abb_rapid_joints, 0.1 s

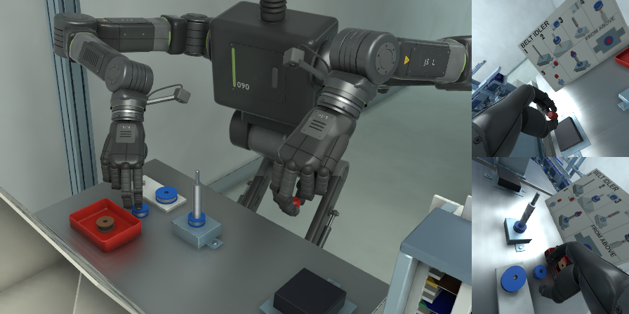R joints 106 28 -93 96 -109 58 -138, 568 -9 41, 4 2 -100, 83 55 4, 47, tips 15 16 124, 24 78 126, 6 78 125, -10 41 64, -21 39 59. L joints -46 129 69 78 100 -65 15, 614 328 183, 0 0 -100, -98 19 0, 9, tips 15 -34 124, 24 -59 125, 6 -59 125, -10 -43 56, -22 -42 51. Torso joints 192. Camera 1181 540 588, -76 -42 -49, -50 86 5
T_ROB_R: MoveAbsJ [106.4,27.8,-93.5,96.4,-108.5,58.0,-137.7], vmax, fine, tool0;
T_ROB_R: g_MoveTo 46.9;
T_ROB_R: Set_thumb [14.6,15.8,124.4];
T_ROB_R: Set_index [23.9,77.5,125.5];
T_ROB_R: Set_middle [6.4,77.8,125.3];
T_ROB_R: Set_ring [-10.1,41.0,64.0];
T_ROB_R: Set_little [-21.1,39.1,59.3];
T_ROB_L: MoveAbsJ [-46.5,128.5,69.2,78.0,100.5,-65.5,14.6], vmax, fine, tool0;
T_ROB_L: g_MoveTo 9.4;
T_ROB_L: Set_thumb [14.9,-34.4,123.9];
T_ROB_L: Set_index [23.9,-58.8,125.0];
T_ROB_L: Set_middle [5.7,-58.7,125.4];
T_ROB_L: Set_ring [-10.1,-43.1,55.6];
T_ROB_L: Set_little [-22.1,-41.8,50.8];
Set_torso [191.9];

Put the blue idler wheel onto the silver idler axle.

T_ROB_R: MoveAbsJ [105.4,27.8,-91.9,93.5,-101.3,55.0,-152.0], vmax, fine, tool0;
T_ROB_R: g_MoveTo 48.8;
T_ROB_R: Set_thumb [14.7,14.8,124.4];
T_ROB_R: Set_index [23.8,78.7,125.5];
T_ROB_R: Set_middle [6.4,78.1,125.1];
T_ROB_R: Set_ring [-10.2,41.0,64.5];
T_ROB_R: Set_little [-20.6,39.3,59.6];
T_ROB_L: g_MoveTo 0.0;
T_ROB_L: Set_thumb [15.2,-42.5,121.7];
T_ROB_L: Set_index [22.8,-54.8,124.1];
T_ROB_L: Set_middle [5.7,-54.3,123.6];
T_ROB_L: Set_ring [-10.2,-43.4,55.6];
T_ROB_L: Set_little [-21.5,-41.4,51.1];
